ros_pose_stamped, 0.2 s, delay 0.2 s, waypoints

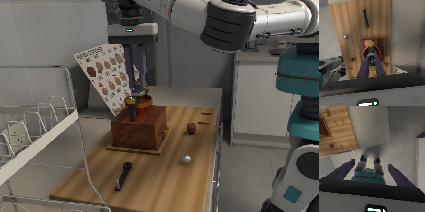R 305 7 347, 0 0 -100, 0 -100 0, 128. L 428 481 204, 0 0 -100, 92 40 0, 20. Base. Camera -36 998 415, 56 -74 -38, -81 -58 -5
right_pose: {position: {x: 0.3049, y: 0.0066, z: 0.3471}, orientation: {x: -1.000, y: 0.000, z: 0.000, w: 0.000}}
right_gripper: {position: 0.1280}
left_pose: {position: {x: 0.4279, y: 0.4810, z: 0.2042}, orientation: {x: 0.550, y: 0.835, z: 0.001, w: 0.000}}
left_gripper: {position: 0.0200}
base: {forward: 0.0000, left: 0.0000, turn_left: 0.000}

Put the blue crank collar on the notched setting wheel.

left_pose: {position: {x: 0.4279, y: 0.4810, z: 0.1962}, orientation: {x: 0.553, y: 0.833, z: -0.002, w: -0.001}}
left_gripper: {position: 0.0310}
base: {forward: -0.0001, left: 0.0001, turn_left: 0.000}
